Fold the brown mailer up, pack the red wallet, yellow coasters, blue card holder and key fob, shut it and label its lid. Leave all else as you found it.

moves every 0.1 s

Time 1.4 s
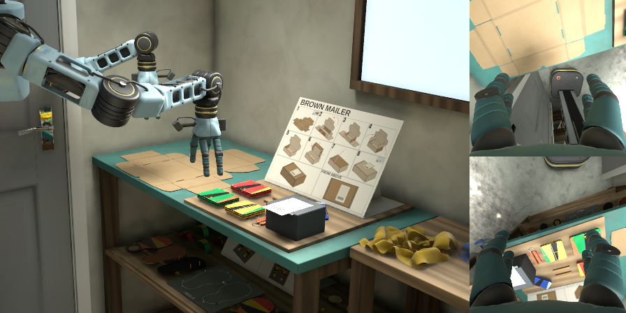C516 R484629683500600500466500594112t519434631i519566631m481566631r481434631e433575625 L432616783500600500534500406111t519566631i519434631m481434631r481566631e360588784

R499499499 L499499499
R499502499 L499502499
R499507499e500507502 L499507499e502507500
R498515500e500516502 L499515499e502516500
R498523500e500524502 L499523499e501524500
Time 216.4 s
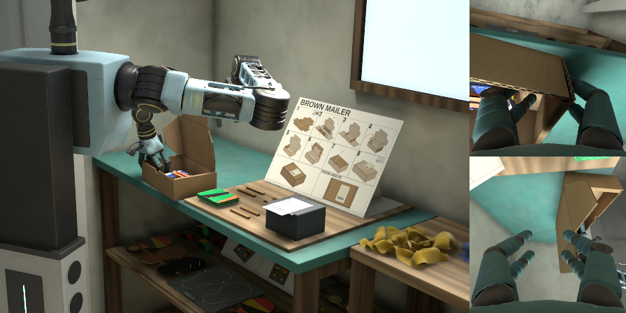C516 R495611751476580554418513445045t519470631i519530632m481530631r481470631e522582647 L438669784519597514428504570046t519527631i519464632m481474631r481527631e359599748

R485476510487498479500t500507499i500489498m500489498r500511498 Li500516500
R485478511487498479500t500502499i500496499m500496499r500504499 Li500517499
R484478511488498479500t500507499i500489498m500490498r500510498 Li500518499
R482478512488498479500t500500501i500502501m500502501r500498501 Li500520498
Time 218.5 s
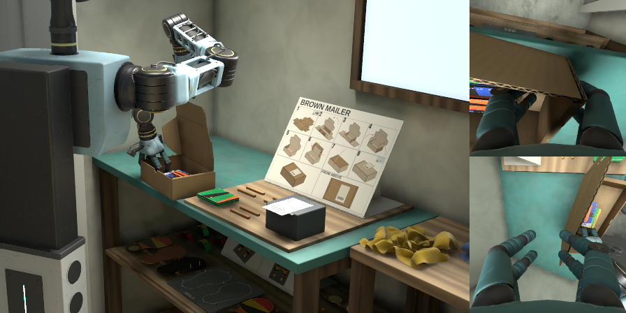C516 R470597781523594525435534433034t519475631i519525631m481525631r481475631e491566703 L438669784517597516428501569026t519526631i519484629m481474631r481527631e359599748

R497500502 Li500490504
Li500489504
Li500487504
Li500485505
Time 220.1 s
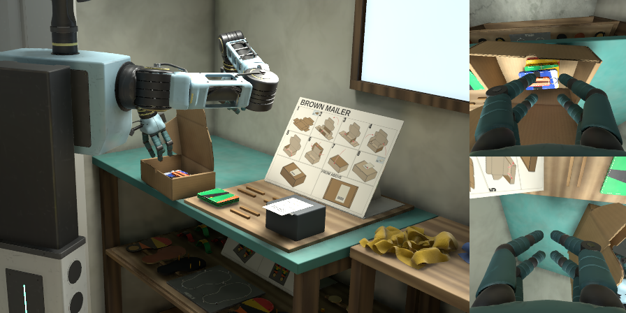C516 R504609764505593536428528437008t519487630i519511629m481511629r481489629e517576674 L445646764526595514445502583032t519524631i519475631m481476631r481524631e353591752

R516535484511502519500t500504499i500495498m500494498r500506498 L531500444500504494500t500495499i500506498m500508498r500492498e523506494
R514535486511502520500t500501501i500501502m500502502r500498502 L530501444500503494500t500498500i500504499m500504499r500497499
R514535486511502520500t500504499i500493498m500493498r500507498 L530502445500503494500t500495499i500509498m500508498r500493498
R514536486511502519500t500501501i500501502m500501502r500499502 L528504452500503495500t500501501i500500501m500497501r500503501
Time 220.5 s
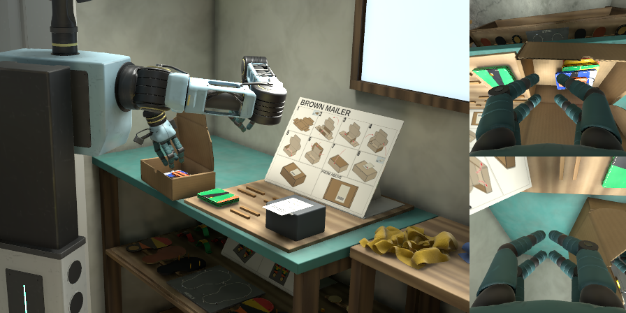C516 R509621760484586548421518442002t519490630i519508629m481508629r481492629e521581659 L457647744533593514448505585022t519520630i519481630m481483630r481518630e362594749

R514535486511502519500t500504498i500493497m500493497r500507497 L523508465i500498501
R513536486511502519500t500502501i500500502m500499502r500501502 L515508480500502498500
R513536487511503519500t500502501i500499501m500498501r500502501 L507505491t500501500
R512534488511503518500i500499502
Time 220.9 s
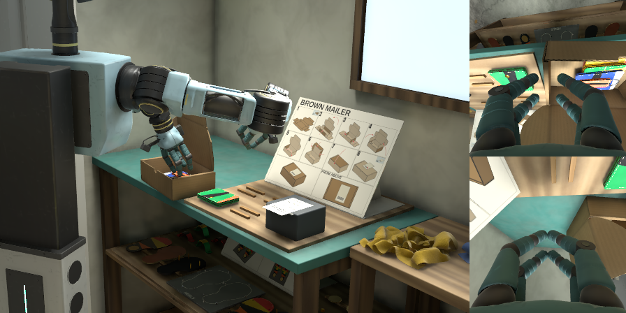C516 R514634755467574559416506445000t519492631i519507630m481507631r481493631e522585648 L462649737535593513450506586027t519522631i519478631m481478631r481522631e368596746

R511529489510502515500t500504501i500497501m500497501r500503501 L499500499500500499500
R509521492507502511500t500503499i500495498m500494498r500506498
R505511495t500512494i500482490m500481490r500519490
Rt500508496i500488494m500487494r500513494
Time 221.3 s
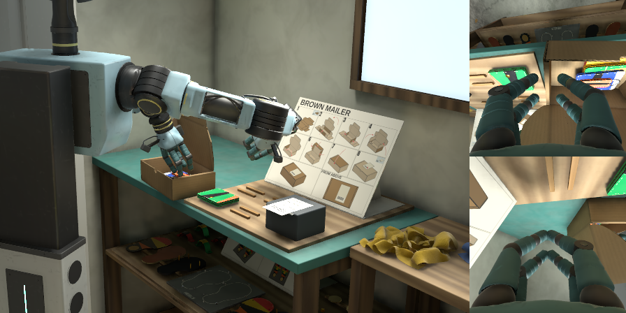C516 R517640753460564565415500447000t519494630i519505630m481506631r481495631e521588644 L463649737535593513450507586027t519522631i519478631m481478631r481522631e368596746

Rt500503499i500495498m500494498r500506498 L498500500
Ri500496498
Ri500496498
Rm500494497r500506497
Rt500503499r500505497
R499498498m500495497
R499498497
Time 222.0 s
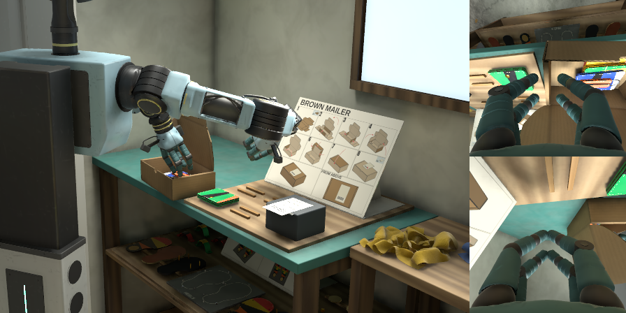C516 R517640753460564565415500447000t519494631i519506631m481506631r481494631e521588644 L462649737535593513450507586027t519522631i519478631m481478631r481522631e368596746

Rt500502498i500496498
hold
Rt500502499
hold
Rr500504498 Lt500499500i500501500m500501500r500499500
Rm500496498 L501505498
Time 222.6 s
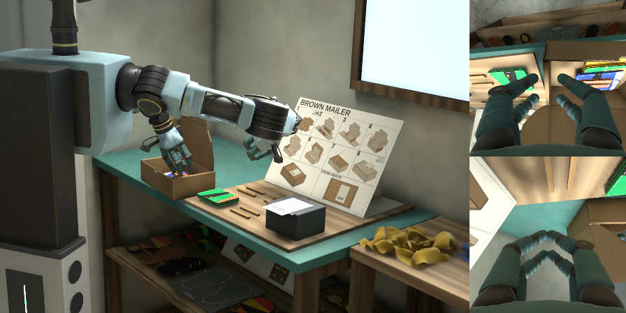C516 R517640752460564565415500447000t519493631i519506630m481506631r481494631e521588643 L462649737535593513450507586027t519522631i519478631m481478631r481522631e368596746

L505513497t500497500i500502500m500503500r500498500
L507522498t500497499i500504499m500505499r500496499
L506528499t500499500i500501500m500501500r500499500
L503525501t500496499i500506498m500507498r500494498
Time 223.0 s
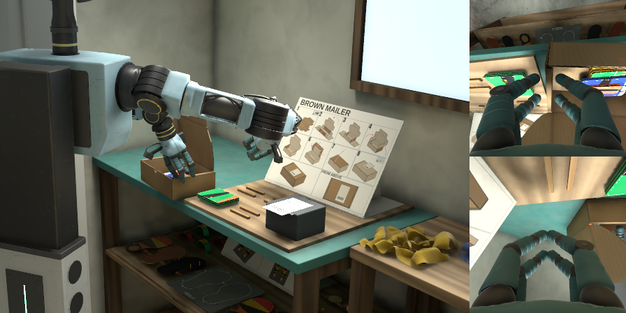C516 R517640752460564565415500447000t519493631i519506630m481506631r481494631e521588643 L465656737535593513450507586021t519519631i519481631m481481631r481519631e370599744

L501517500t500500501i500500501m500501500r500500501
Lt500495499i500507498m500508498r500493498
Rt500502499 L499502499t500500501i500499501m500499501r500501501
Lt500496499i500506499m500505499r500494499
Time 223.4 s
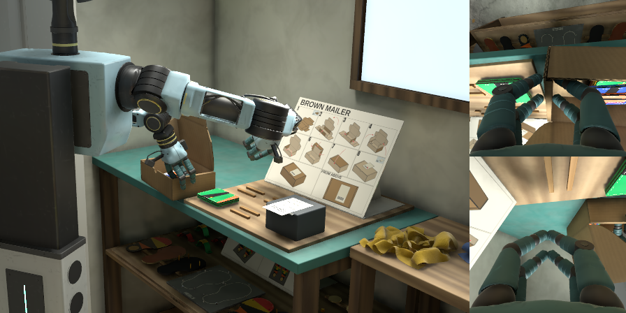C516 R517640752460564565415500447000t519493631i519506630m481506631r481494631e521588643 L465661737535593513450507586014t519516631i519485630m481486630r481516630e371601743

Ri500497498 Lt500499500i500500501m500500501r500500501
Lt500495500i500503501m500503501r500497501
Li500503501m500503501r500502501
Lt500501500m500504500
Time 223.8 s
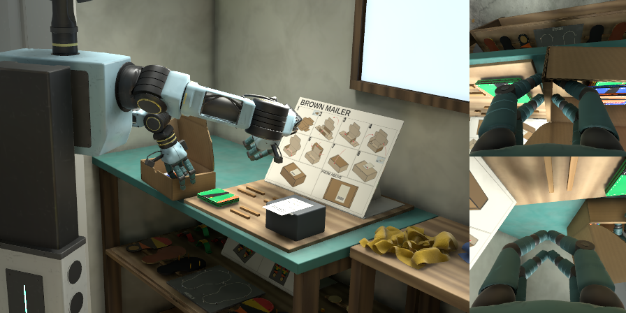C516 R517640752460564565415500447000t519493631i519506630m481506631r481494631e521588644 L465661737535593513450507586010t519513631i519487631m481488631r481515631e371601743

Rr500503498 Lt500498499i500503499m500503499r500496499
Rm500497498 Lt500488495i500516492m500516492r500480492
Lt500478489i500528482m500528482r500468482
Lt500477487i500532478m500532478r500467478
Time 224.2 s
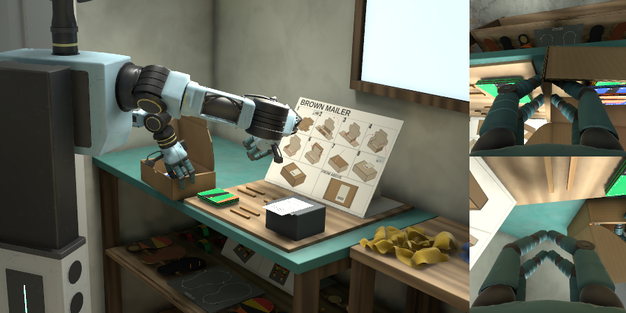C516 R517640752460564565415500447000t519493631i519506630m481507630r481493630e521588643 L465661737535593513450507586003t519510630i519491630m481491630r481511630e371601743

hold
L500499501500498500500t500478487i500533477m500533476r500467477
L502499503500497500500
L505499505500495500500i500533476
L507499508500493500500
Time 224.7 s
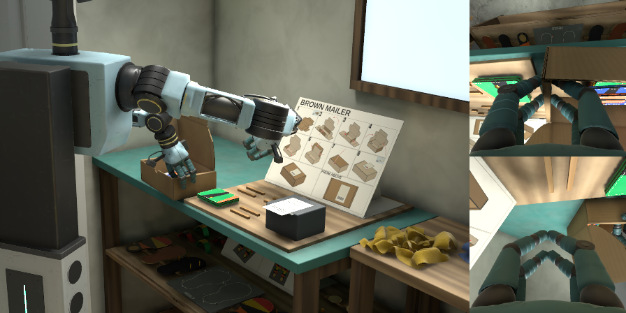C516 R517640752460564565415500447000t519493631i519506630m481507630r481494630e521588643 L466661738535593514447506585003t519510629i519491630m481491630r481510630e372601742

R498499500 L509499509500492500500
L509499510500491500500
L509499510500491499500
L509499511500491499500
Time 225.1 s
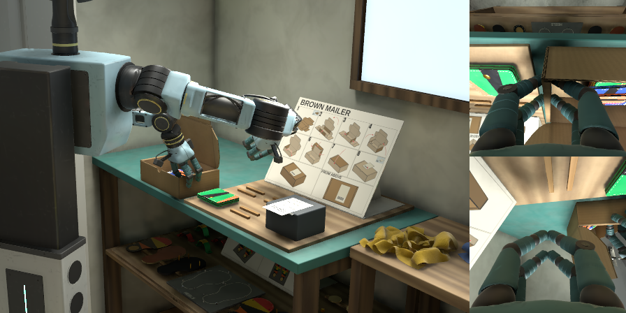C516 R517640752460564565415500447000t519493631i519506630m481507630r481494630e521588644 L470661742533593518439507579003t519510629i519491630m481491630r481510630e376600740

L509499511500491500500
L510499510501491500500
L508499508501493500500
L506499505500495499500
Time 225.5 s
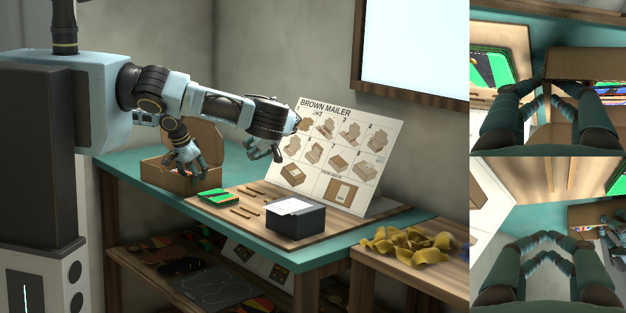C516 R517640752460564565415500447000t519493631i519506630m481507630r481494630e521588644 L474661746531593522431506572003t519510629i519491630m481491630r481510630e381600737

L502501503500497499500
L500503501
L499504500500499500500
L499505500
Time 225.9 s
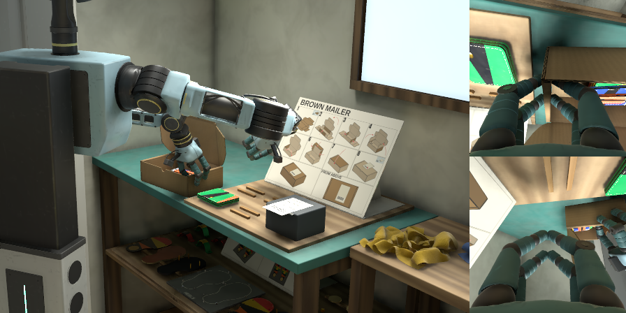C516 R517640752460564565415500447000t519493631i519506630m481507630r481494630e521588644 L475661747531592522430507571002t519510629i519491629m481491630r481510630e382600737

hold
hold
R491502503500495500500 L499505500
R482503505500491500500
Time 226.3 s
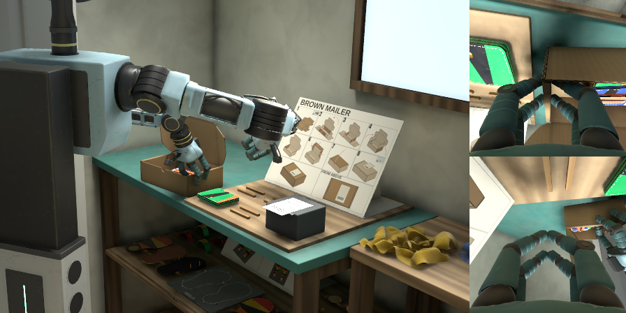C516 R515640753458564564417500445000t519493631i519506630m481507630r481493630e521589644 L475661746531592523429506570002t519510629i519491629m481491630r481510630e382600736

R473505507500488500500 L499506500
R469505507500489500500i500497499e498506514 L499507500
R473503504500492500500t500500499i500499499m500500499r500500499
R480501501t500494500i500506500m500506500r500493500
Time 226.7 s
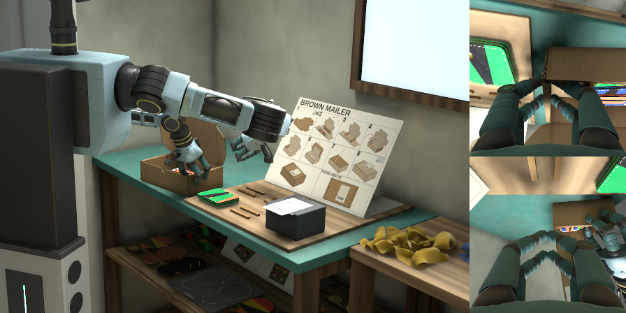C516 R506642755450564559424500435000t519493630i519507630m481507630r481493630e520591648 L475661746531592523429507570002t519510629i519491629m481491630r481510630e382600736

R488500499t500491501i500510501m500511501r500489501
R492500499t500491501i500510501r500490501 L499507500
R495500498t500493501i500508501m500509501r500492501
R496500498t500493500i500507500m500507500r500493500
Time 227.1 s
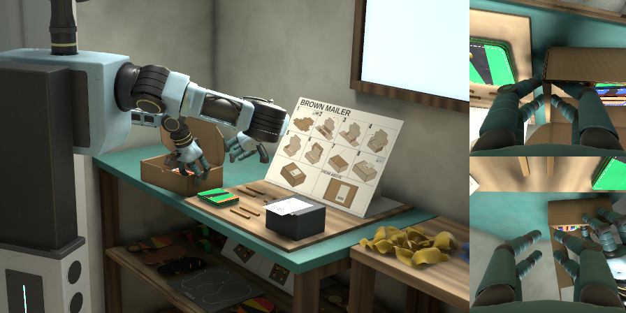C516 R503642754450564558424500435019t519482631i519517631m481518631r481482631e520591648 L475661746531592523429507570002t519510629i519492629m481491630r481510630e382600736

R496500498i500505500m500506500
R495500499t500495500i500506500m500508500r500495500
R495500499t500497500
R495499499t500495500i500505500m500509500r500495500
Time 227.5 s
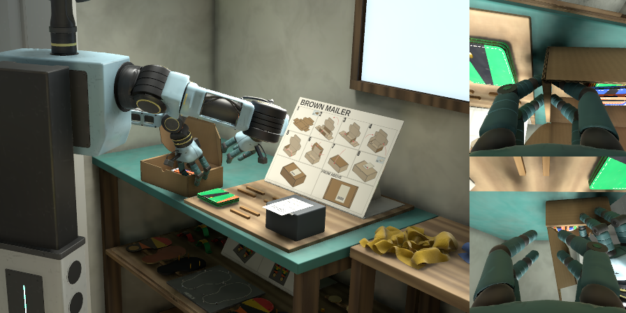C516 R502642753450564558424500435031t519477631i519523631m481524631r481477631e520591647 L475661746531592523429507570002t519510629i519492629m481491630r481510630e382600736

R494499499i500504500m500508500
R494499499t500495500i500505500m500509500r500495500
R494500499m500508500
R494500499t500495500i500505500m500510500r500495500
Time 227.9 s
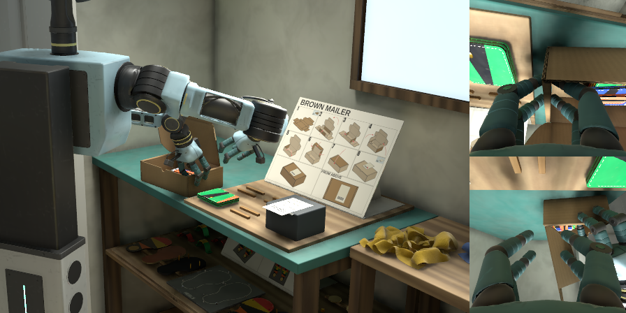C516 R500642753450564558424500435041t519471631i519528631m481529630r481472631e520590647 L475661746531592523429506570002t519510629i519492629m481491630r481510630e382600736

R493500500i500504500m500510500
R493500501t500495500i500506500m500512500r500494500
R492500502m500511500
R491499502t500495500i500506500m500513500r500494500
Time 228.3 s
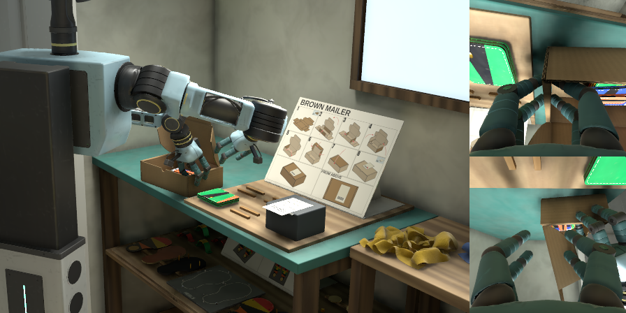C516 R498642753450564558424500435051t519466631i519534631m481535630r481466631e520590647 L475661746531592523429506570002t519510629i519492629m481491630r481510630e382600736

R489499504m500512500
R487499505t500496500i500504500m500512500r500496500
R486500507i500503500m500510500r500497500
R487500508
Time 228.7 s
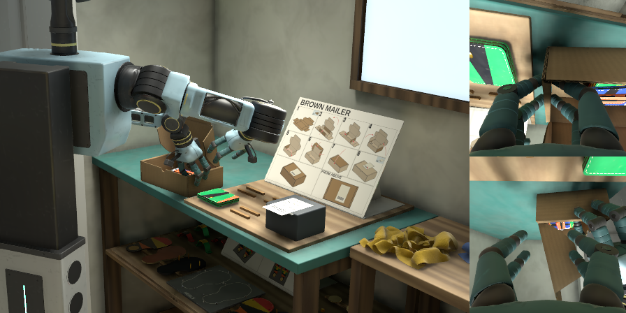C516 R494642755450564558424500435060t519462631i519538631m481544630r481462631e520591648 L475661746531592523429506570002t519510629i519492629m481491630r481510630e382600736

R491500507m500505501
Rm500502501
Rm500499501
Rm500497500
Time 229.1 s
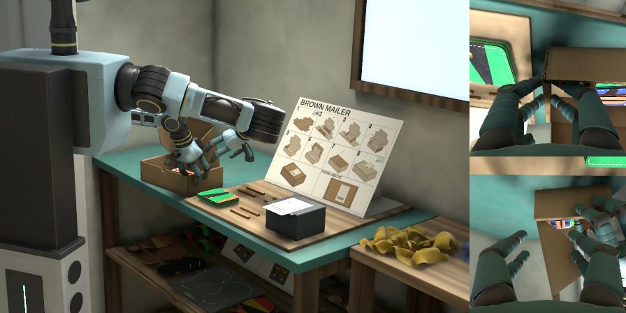C516 R492642756450564558424500435061t519462631i519538631m481546631r481461631e520592649 L475661746531592523429506570002t519510629i519492629m481491630r481510630e382600736

Rm500496500
Rm500495500
Rm500495500
R500501501m500495500
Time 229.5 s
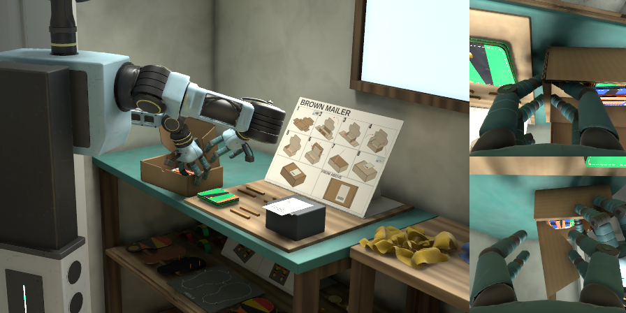C516 R492642756450564558424500435061t519462631i519538631m481542631r481461631e520592649 L475661746531592523429506570002t519510629i519492629m481491630r481510630e382600736

Rm500496500
R500501501m500496500
hold
Rm500497500
hold
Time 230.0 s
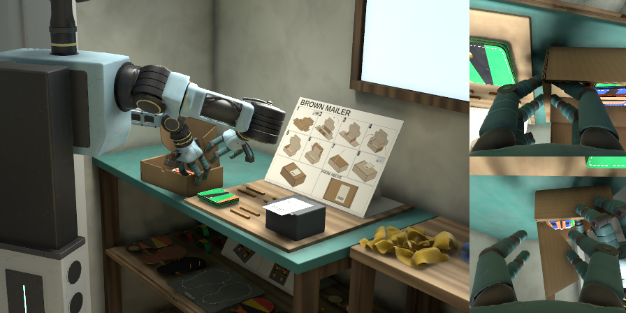C516 R492642756450564558424500435061t519462631i519538631m481538631r481461631e520592650 L475661746531592523429506570002t519510629i519492629m481491630r481510630e382600736

hold
R496500505t500501500i500499500r500501500
R492500510t500500499
R488500514t500504500i500493500m500493500r500507500
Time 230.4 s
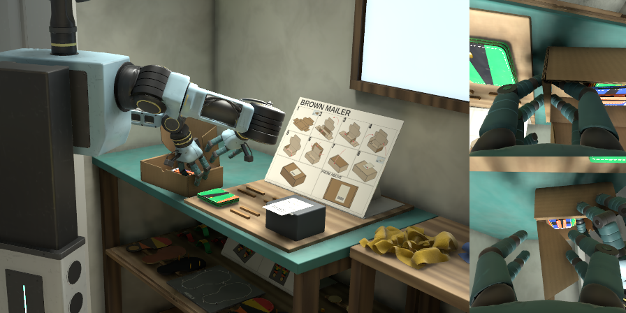C516 R491642758450564558424500435060t519462631i519538631m481538631r481462631e519593651 L475661746531592523429506570002t519510629i519492629m481491630r481510630e382600736

R487500516t500509499i500485498m500485498r500515498
R489500515t500515498i500478496m500478496r500522496
R491500514t500514498i500481496m500480496r500519496
R493500512t500499501i500504501m500502501r500496501
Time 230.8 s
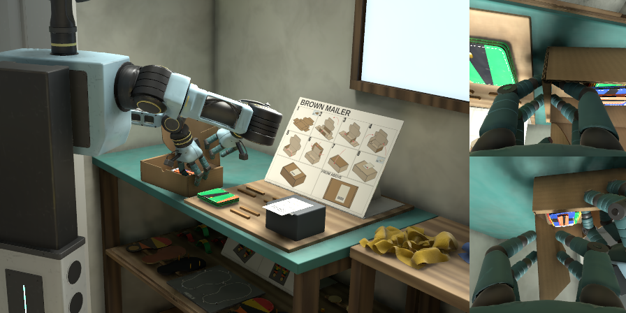C516 R487642763450564558424500435025t519477629i519518628m481521629r481479629e518595656 L475661746531592523429506570002t519510629i519492629m481491630r481510630e382600736

R494500510t500497502i500508503m500506503r500494503
R495500509m500508503r500492503
R497500508i500502501m500503501r500498501e499498509
R497500508t500504499i500493499m500493499r500507499e499498508
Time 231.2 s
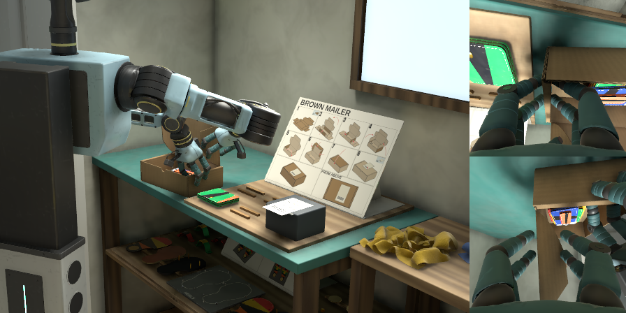C516 R486642766450564558424500435037t519473631i519526631m481528631r481473631e517595659 L475661746531592523429506570002t519510629i519492629m481491630r481510630e382600736

R497500508t500506499i500491498m500489498r500510498
R498500507t500506499i500491498r500510498
R499500506t500505499i500493498m500491498r500508498
R499500506t500504499i500494499m500493499r500506499
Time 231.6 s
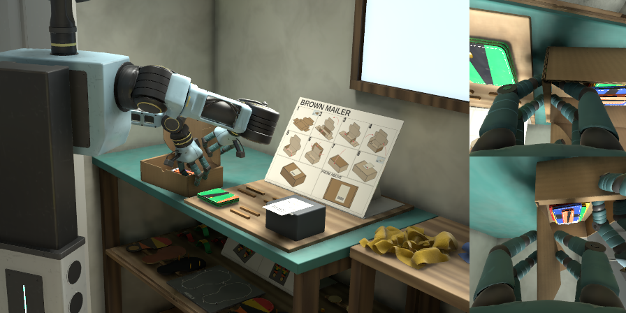C516 R485642769450564558424500435021t519480630i519516629m481520630r481483629e517595661 L475661746531592523429507570002t519510629i519492629m481491630r481510630e382600736

R499500505t500504499i500495499m500492498r500506499
R500500505t500505499i500494499m500491498r500506498
R500500505t500505499i500494499m500491498r500507498
R500500504r500505499
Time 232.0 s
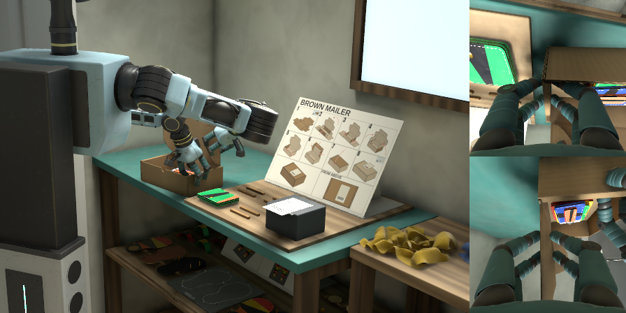C516 R485642770450564558424500435009t519485629i519510628m481514629r481489628e516596663 L475661746531592523429507570002t519510629i519492629m481491630r481510630e382600736

R500500504t500503500
R502500504t500503500i500498500m500494499r500504500
R503500505i500498500
Rt500503500i500497500m500493498r500505499
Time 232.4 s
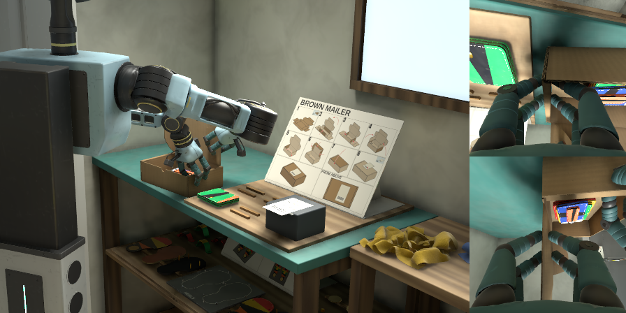C516 R486642772450564558424500435005t519487629i519508628m481513629r481490629e516596664 L475661746531592523429506570002t518510629i519492629m481491630r481510630e382600736

Rt500504499i500494498m500490496r500507497
Rt500505498i500492496m500488495r500509495
Rt500506497i500490495m500486494r500512494
Rt500507497i500489494m500485493r500513493
Rt500508497i500487494m500483492r500515493
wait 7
R500501499
hold
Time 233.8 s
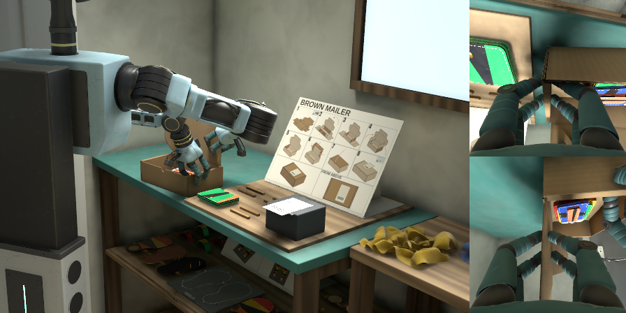C516 R486642772450564558424500435001t519489629i519506628m481511629r481491629e516596664 L475661746531592523429506570002t518510629i519491629m481491630r481510630e382600736

Rt500505497i500491495m500486494r500512494
R500500498t500504498i500493496m500489495r500510495
R500500496i500494497m500491496r500508496
R500500495t500502500i500498499m500497499r500503499
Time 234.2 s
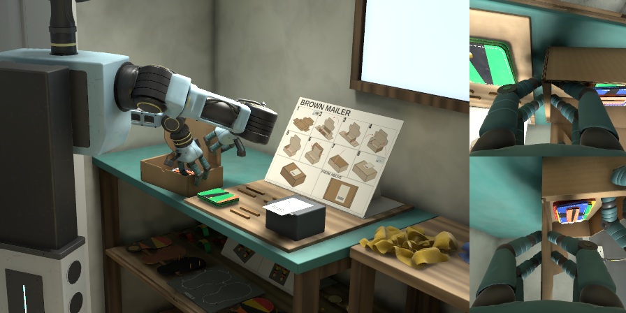C516 R486642771450564558424500435002t519489629i519506628m481512629r481491629e516596664 L475661746531592523429507570002t518510629i519491629m481491630r481510630e382600736

R500500494t500499500i500502500m500501500r500499500
R500501494t500498500m500502500r500498500
R501501493t500500499i500501500m500500499r500499500
R502500493t500499500i500502501m500501500r500498500
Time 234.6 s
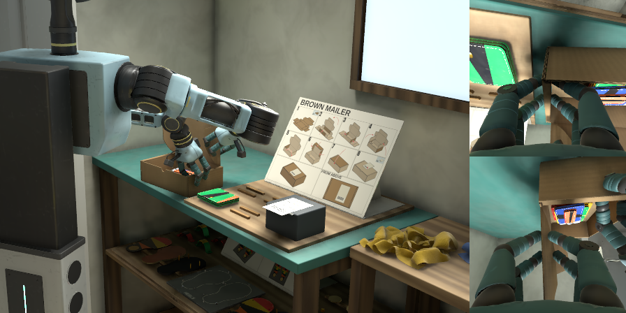C516 R486642769450564558424500435006t518486629i519508628m481516630r481489629e517596662 L475661746531592523429507570002t518510629i519491629m481491630r481510630e382600736

R503499491t500495500i500509501m500504499r500493500
R505499489t500492501i500512502m500507500r500489501
R507500488t500491501i500512502m500508500r500489501
R508500487t500491501i500511502m500509501r500491502
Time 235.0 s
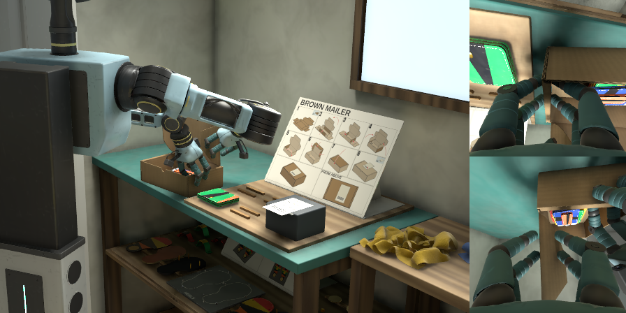C516 R488642765450564558424500435027t518477630i519519630m481524630r481478630e518595658 L475661746531592523429507570002t518510629i519492629m481491630r481510630e382600736

R510500486t500495501i500508501m500509501r500494501
R515500481i500506501m500507501r500496501
R521498476t500499500i500505500m500505500r500496500
R525494474t500499500m500499500
